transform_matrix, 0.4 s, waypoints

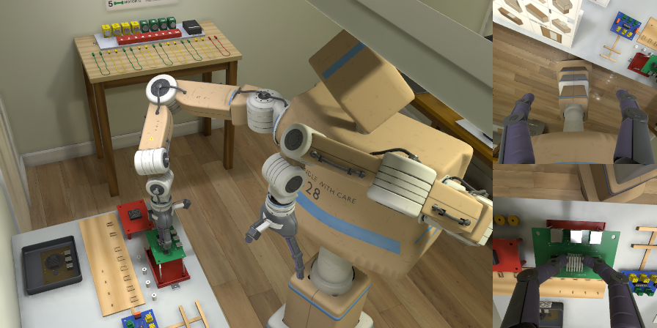R 261 -442 940, 0 0 -100, 40 92 0, 20, tips 0 -19 145, 0 18 146. L 284 -20 1233, 0 0 -100, 0 -100 0, 126, tips 0 75 146, 0 -74 147. Base. Camera 915 409 2095, -60 -50 -62, -67 74 5
right matrix: -0.916 0.401 0.002 0.261 0.401 0.916 -0.003 -0.442 -0.003 -0.002 -1.000 0.940; gripper: 0.020; thumb: 0.000 -0.019 0.145; index: 0.000 0.018 0.146
left matrix: 1.000 0.000 -0.003 0.284 0.000 -1.000 0.002 -0.020 -0.003 -0.002 -1.000 1.233; gripper: 0.126; thumb: 0.000 0.075 0.146; index: 0.000 -0.074 0.147
base: 0.000 0.000 0.000

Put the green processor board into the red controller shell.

right matrix: -0.916 0.401 0.002 0.261 0.401 0.916 -0.003 -0.442 -0.003 -0.002 -1.000 0.935; gripper: 0.005; thumb: 0.000 -0.003 0.139; index: 0.000 -0.004 0.136
left matrix: 1.000 0.000 -0.001 0.284 0.000 -1.000 0.002 -0.021 -0.001 -0.002 -1.000 1.233
